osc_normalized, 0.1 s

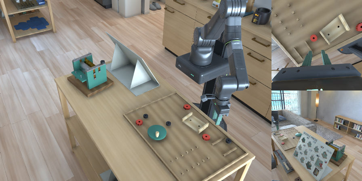R 392 474 127, 0 0 -100, -42 -91 0, 32. Base. Camera 1235 1060 1073, -41 -66 -63, -85 53 0

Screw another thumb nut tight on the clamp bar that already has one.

[-0.059, 0.120, -0.056, 0.005, 0.005, 0.101, 0.42, 0.000, 0.000, 0.000]
